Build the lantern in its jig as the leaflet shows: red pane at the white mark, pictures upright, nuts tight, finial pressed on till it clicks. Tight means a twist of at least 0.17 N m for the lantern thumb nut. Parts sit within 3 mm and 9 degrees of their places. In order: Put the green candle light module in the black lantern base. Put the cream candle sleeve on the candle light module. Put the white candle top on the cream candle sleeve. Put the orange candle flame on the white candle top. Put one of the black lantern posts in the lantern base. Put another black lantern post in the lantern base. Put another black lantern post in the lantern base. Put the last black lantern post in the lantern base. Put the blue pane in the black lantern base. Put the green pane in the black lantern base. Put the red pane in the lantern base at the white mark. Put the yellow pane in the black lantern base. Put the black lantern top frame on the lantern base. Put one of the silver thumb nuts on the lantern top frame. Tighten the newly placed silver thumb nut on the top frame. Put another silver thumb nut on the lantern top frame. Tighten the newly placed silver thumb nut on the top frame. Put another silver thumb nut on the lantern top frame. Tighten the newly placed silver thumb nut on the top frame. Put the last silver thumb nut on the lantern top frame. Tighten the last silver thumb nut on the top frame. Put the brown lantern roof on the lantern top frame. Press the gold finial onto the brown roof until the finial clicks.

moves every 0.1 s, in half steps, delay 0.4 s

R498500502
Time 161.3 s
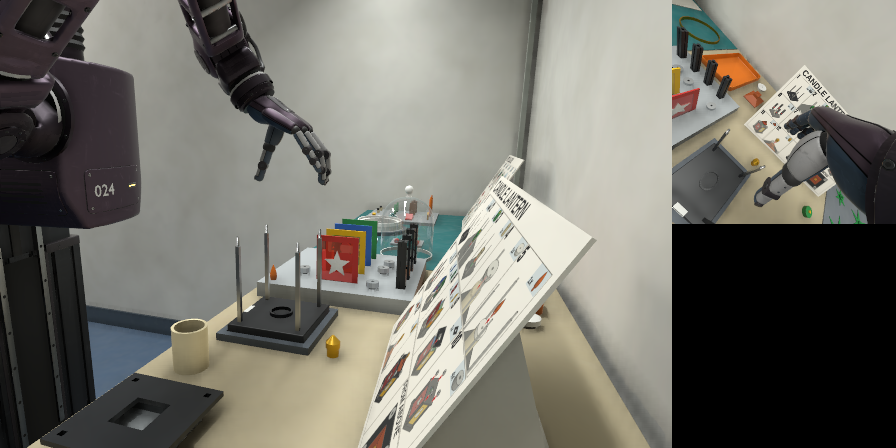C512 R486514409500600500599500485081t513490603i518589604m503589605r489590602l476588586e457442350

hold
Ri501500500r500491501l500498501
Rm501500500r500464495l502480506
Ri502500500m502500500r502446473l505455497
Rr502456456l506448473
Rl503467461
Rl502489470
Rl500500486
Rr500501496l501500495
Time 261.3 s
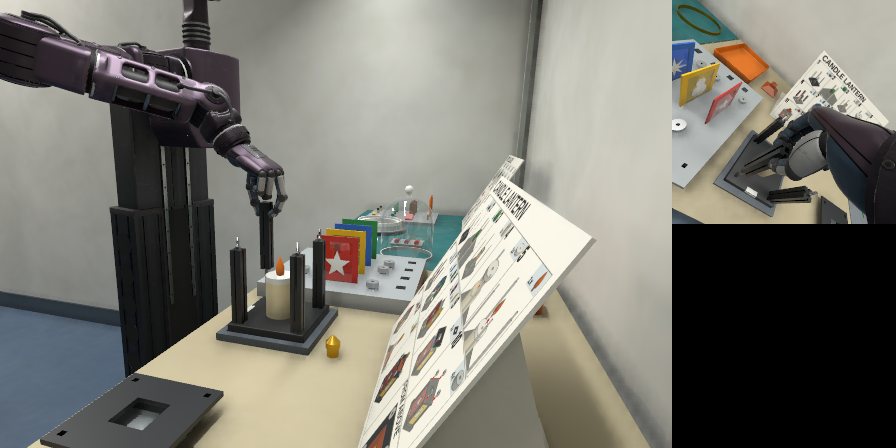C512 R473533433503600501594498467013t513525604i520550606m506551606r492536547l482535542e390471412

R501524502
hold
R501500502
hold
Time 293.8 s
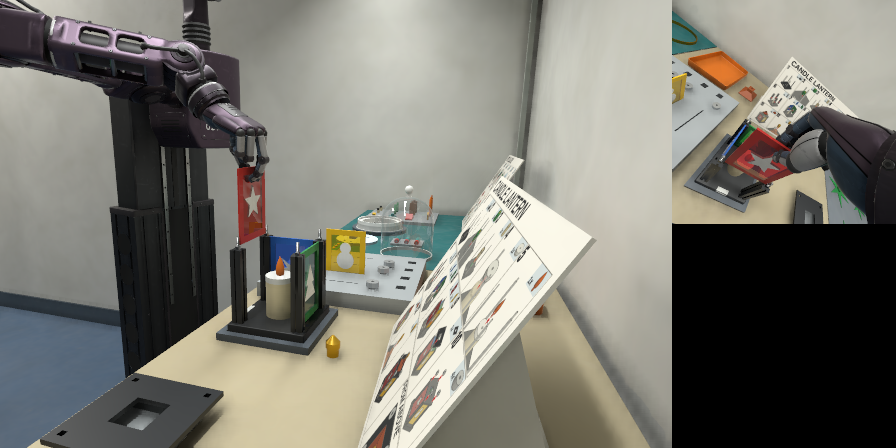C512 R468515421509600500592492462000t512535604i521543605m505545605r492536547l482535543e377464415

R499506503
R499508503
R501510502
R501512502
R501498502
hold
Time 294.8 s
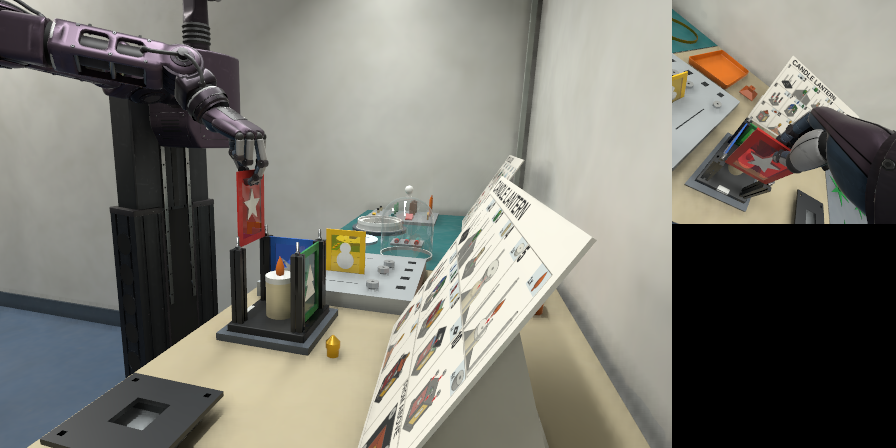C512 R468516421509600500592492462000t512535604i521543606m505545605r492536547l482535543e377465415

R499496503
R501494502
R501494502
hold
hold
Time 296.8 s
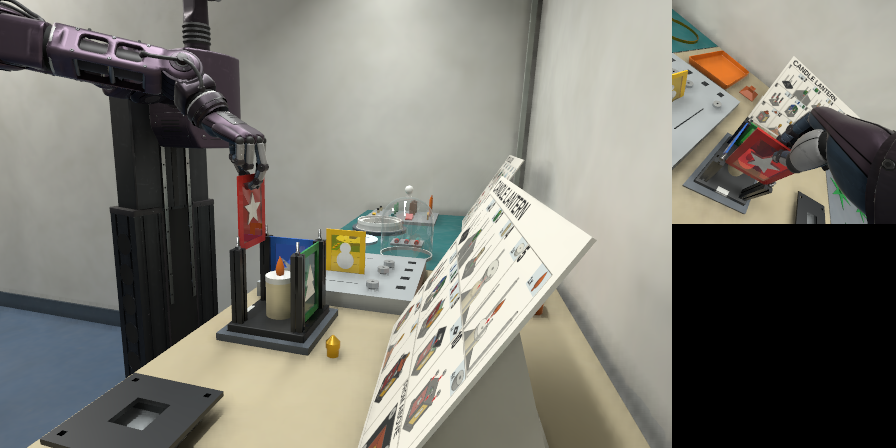C512 R468518421511599500592490463000t512535604i520543606m505545605r492536547l482535543e377465415

R502562503t505515494i495489495m502493496
R499564503t504514495m501494497
R499564503t503513496i494491496m500495498
R499562503t503512496i495492497m500496499
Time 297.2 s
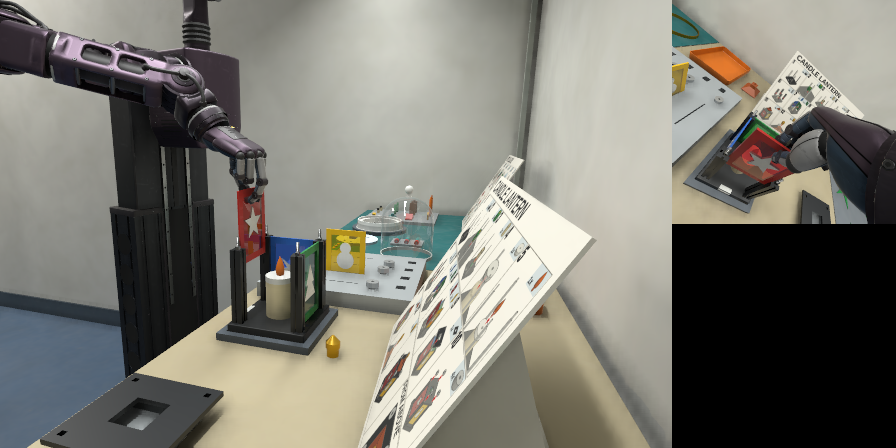C512 R468525421511599500592490463000t513533604i523542605m503545605r492536547l482535543e378466414

R501558502m500496498
R501548502t503511496i498493497
R499528503
R499510503m500497498
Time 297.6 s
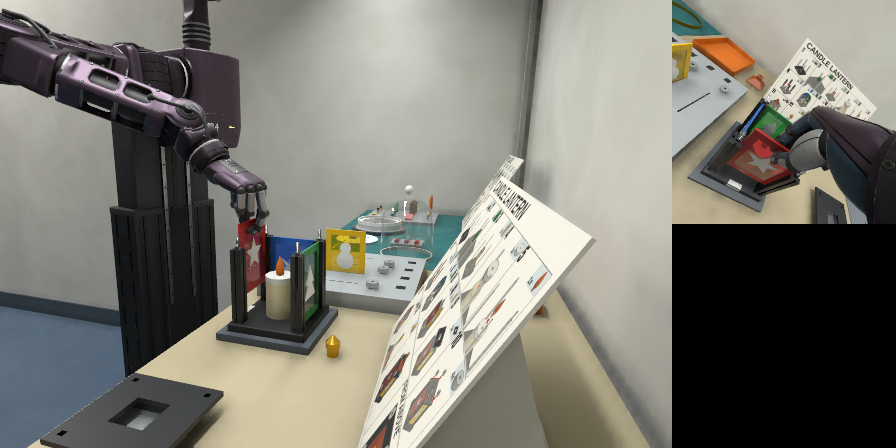C512 R468538421511599501592490463000t514532605i521543606m505544605r492536547l482535543e381470413

hold
hold
Rt502508498i498495498m499497499
Rt500502499i499498499m500499499
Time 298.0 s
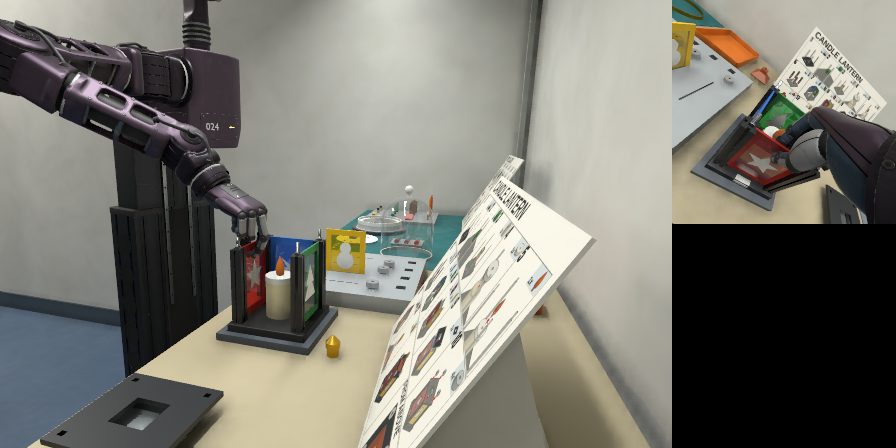C512 R468546421511599501592490463000t514533605i521543606m505545605r492536547l482535543e384473413

Rt500499500i500501500m500501500
Rt500497500i500503500m500503500
Rt500495500i500505500m500505500
Rt500492499i500511499m500508500r500500503l500500502
R501498502t499495500i500508500m500506501r500499503l500499502
Rr500498506l500498505
R501494502i499501500m500501500r500499504l500499503
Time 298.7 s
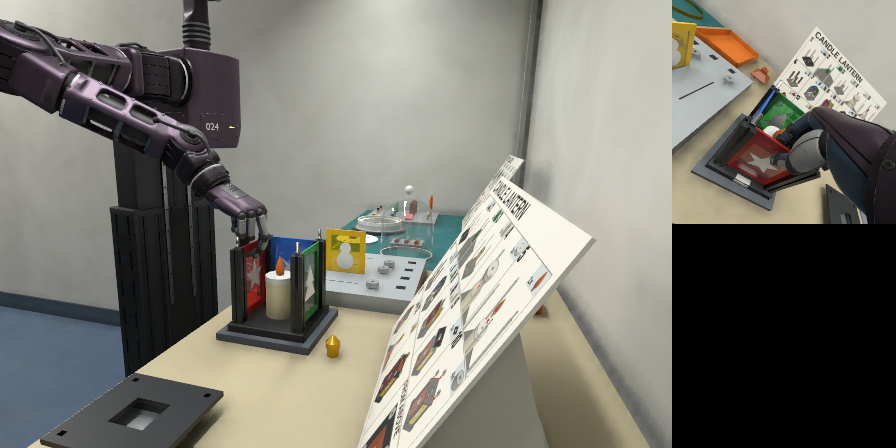C512 R468546421511599501592490463003t514531605i521546606m506547605r492536547l482535543e384473413

R502474503
R506450508498496501500r500500502l501500501
R517430525498488501500r500500502l501499503
R529422543498480501500l500500501
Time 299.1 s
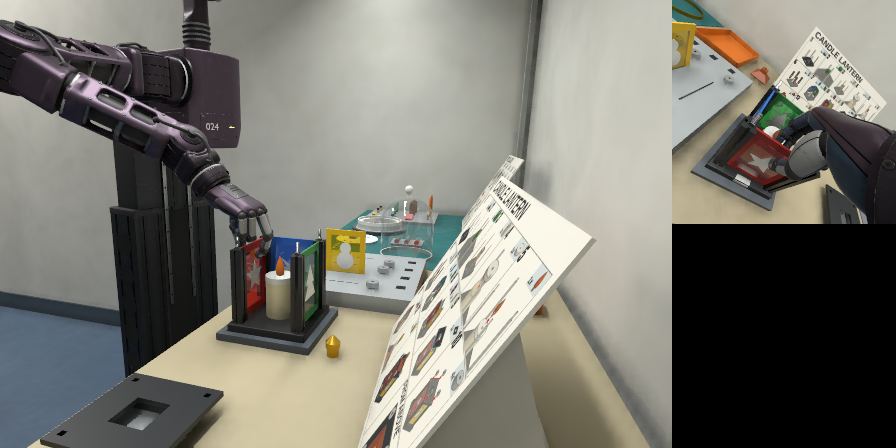C512 R468546421511599501592490463017t513525605i521554606m506554606r492534552l482533546e384473413

R542436563499470503500l500500502
R550458575499462503500r500500501
R555474579498460501500e575472494
R556480581498460501500e582472497
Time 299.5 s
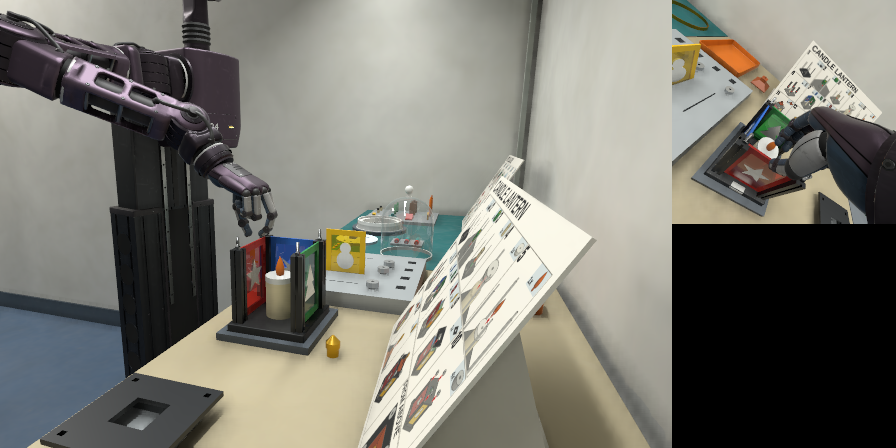C512 R470536424511599500594490467017t513525605i520554605m506554605r492534555l482533549e383470413

R556482581497460502500e587472500
R554484582497460502500e584474504
R553484580498460501500e584472512
R554482582499460503500
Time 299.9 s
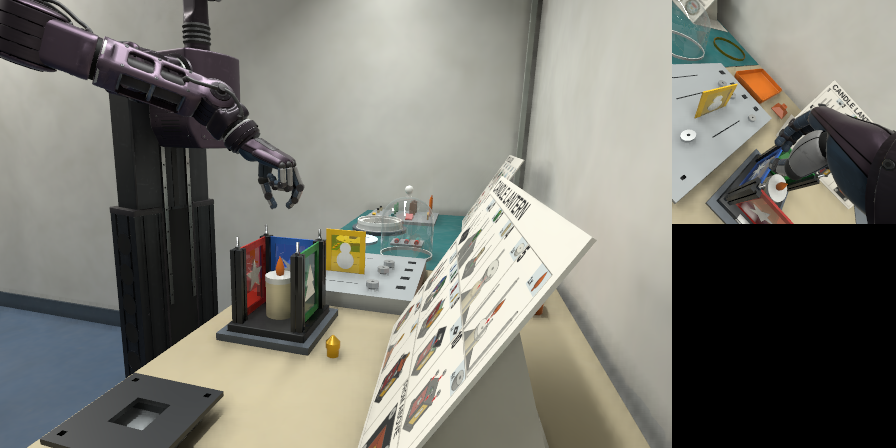C512 R480527438509600502599491492017t513525605i520554605m506554605r492534556l482533550e393465411

R554482582498460501500
R554482582498460501500
R553482580498460501500
R554482582498460501500e589464547
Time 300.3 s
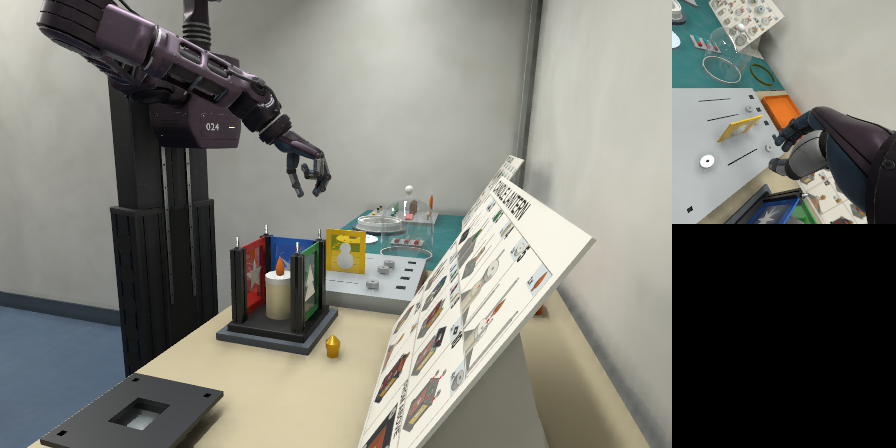C512 R491524454507600502598493520017t513525605i520554605m506554605r492534556l482533550e411459412

R554484582498460501500
R553482580498462501500
R553482580498460501500
R552482583498460501500
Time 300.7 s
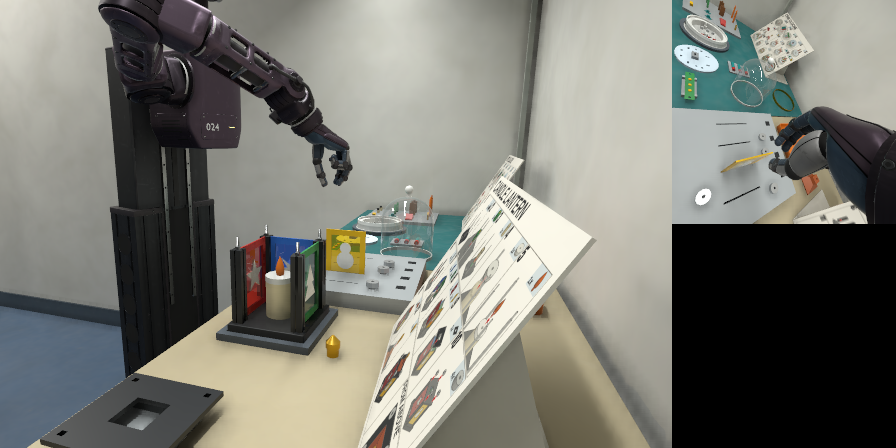C512 R502520470504600502588495547017t513525605i520554605m506554605r492534556l482533550e429453418

R551484581498460501500
R551482581498460501500
R554482582498460501500
R553484580498462501500e568530577
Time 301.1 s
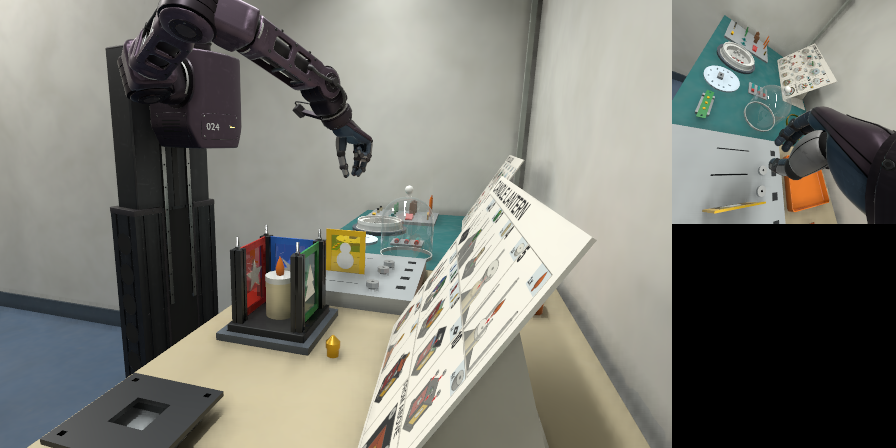C512 R513517486502600502572497569017t513525605i520554605m506554605r492534556l482533550e446450428

R551488577497462499500e562526584
R543492570497466499500
R530510552498476501500
R517524529500486500500e520540537
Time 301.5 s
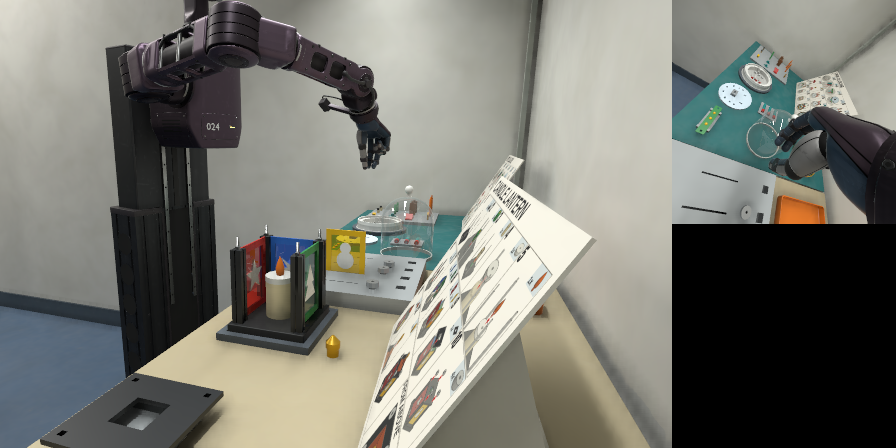C512 R524514502500600501550499586017t513525605i520554605m506554605r492534556l482533550e460458439

R505522511e510532515
hold
R498500501
hold
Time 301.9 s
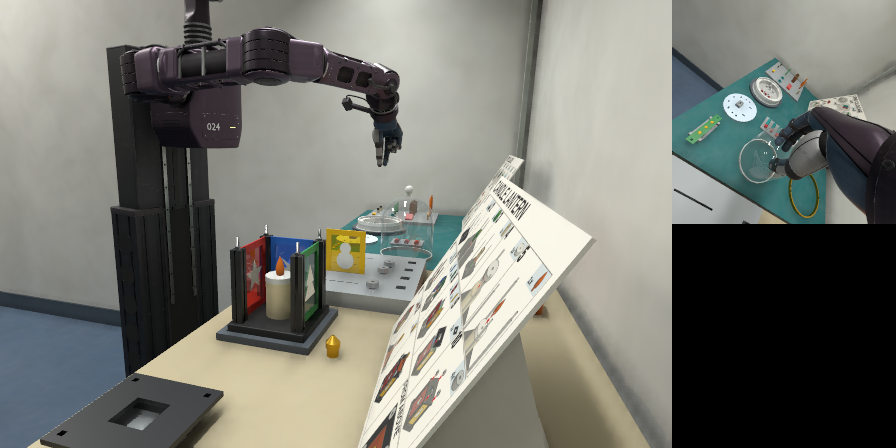C512 R531514514499600500531500595017t513525605i520554605m506554605r492534556l482533550e470464455

hold
hold
hold
R497498499
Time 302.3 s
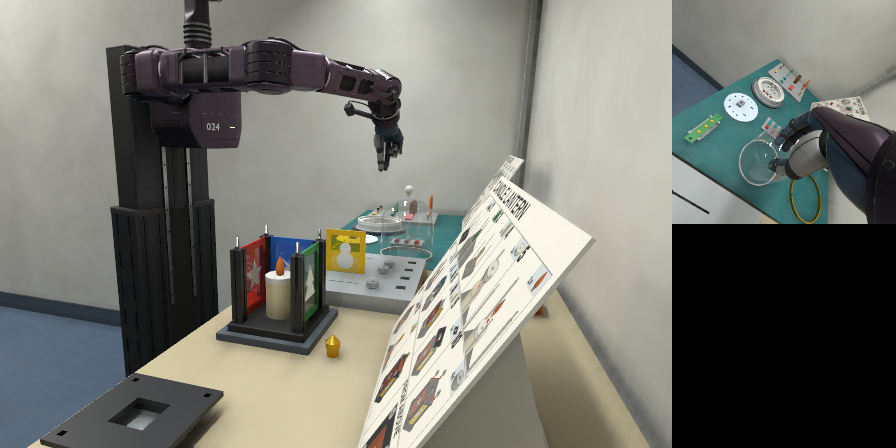C512 R532516515499600500530500595017t513525605i520554605m506554605r492534556l482533550e472468457

hold
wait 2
B500497500
B501487500
B503474500
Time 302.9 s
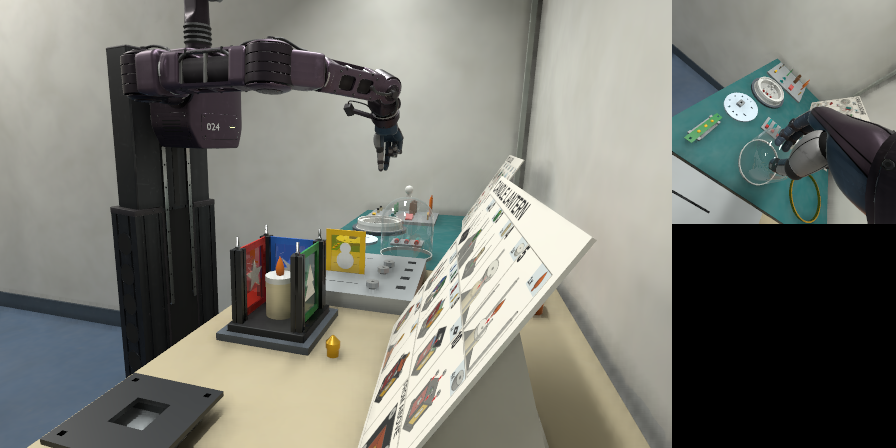C512 R532516514500600500530500595017t513525605i520554605m506554605r492534556l482533550e471468457

R494498494 B504461501
B505450501
B505443500
B505439500
B505440501
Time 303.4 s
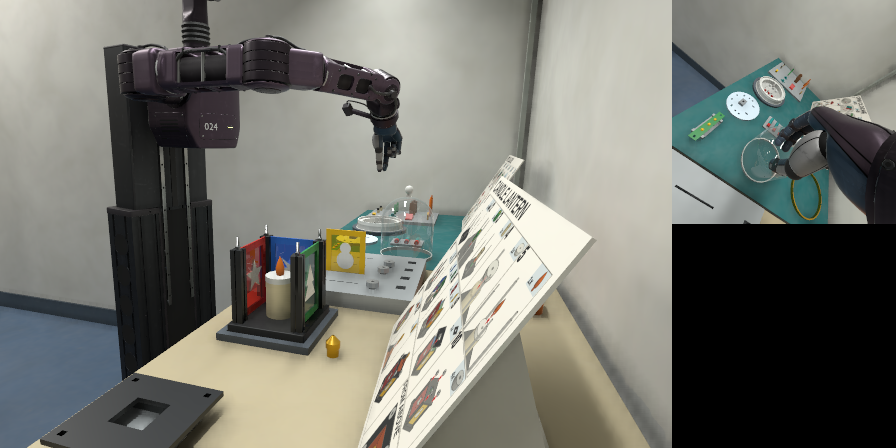C512 R530516511499600500530501595017t513525605i520554605m506554605r492534556l482533550e469468452

B505445501
B504453500
B503465500
B502478500
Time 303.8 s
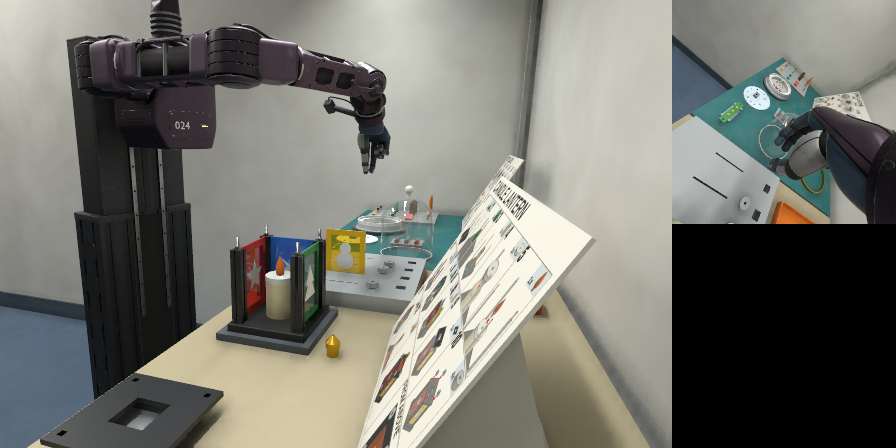C512 R519516490500600500530500595017t513525605i520554605m506554605r492534556l482533550e459468433

hold
hold
hold
hold
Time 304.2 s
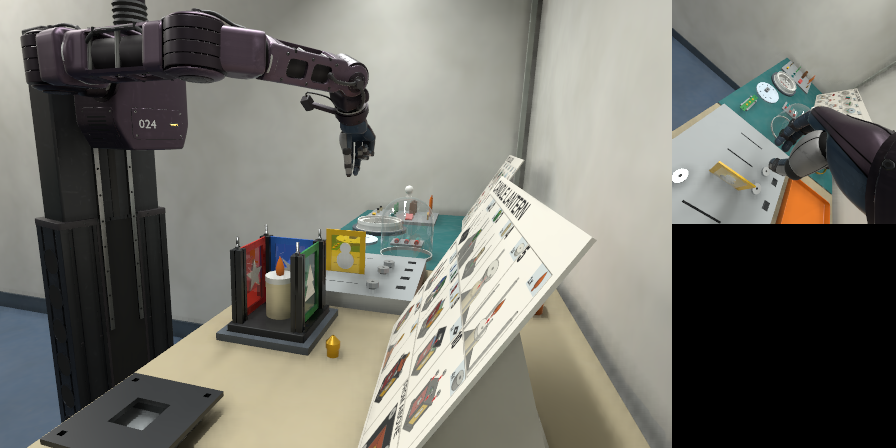C512 R510516472500600501530499595017t513525605i520554605m506554605r492534556l482533550e450468415

hold
hold
hold
hold
